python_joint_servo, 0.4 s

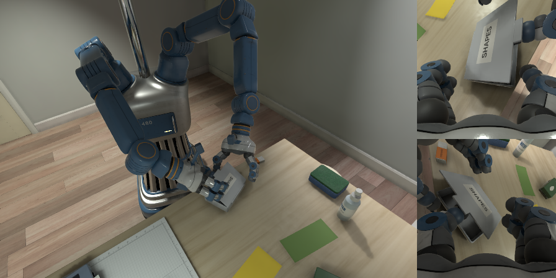R joints -12 80 -5 41 50 49 -31, 679 143 80, 20 81 -56, 94 -1 33, 50, tips 0 -37 116, 15 36 118, -15 35 118. L joints 28 49 15 95 75 12 -51, 633 217 49, 64 -41 -65, -61 -79 -10, 96, tips 0 59 116, 15 -60 117, -15 -59 118. Torso joints 75. Camera 1069 47 608, -73 16 -67, 27 96 -6
right.servo_j([-0.211, 1.401, -0.081, 0.723, 0.878, 0.850, -0.543])
right.gripper.move(0.050)
right.move_thumb(0.000, -0.037, 0.116)
right.move_index(0.015, 0.036, 0.118)
right.move_middle(-0.015, 0.035, 0.118)
left.servo_j([0.489, 0.853, 0.257, 1.649, 1.314, 0.208, -0.892])
left.gripper.move(0.096)
left.move_thumb(0.000, 0.059, 0.116)
left.move_index(0.015, -0.060, 0.117)
left.move_middle(-0.015, -0.059, 0.118)
torso.move(0.075)

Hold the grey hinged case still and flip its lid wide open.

right.servo_j([-0.214, 1.398, -0.083, 0.720, 0.877, 0.853, -0.536])
right.move_index(0.015, 0.035, 0.118)
right.move_middle(-0.015, 0.036, 0.118)
left.servo_j([0.575, 0.849, 0.321, 1.721, 2.035, 0.244, -1.598])
left.move_thumb(0.000, 0.060, 0.116)
left.move_index(0.015, -0.059, 0.117)
torso.move(0.074)
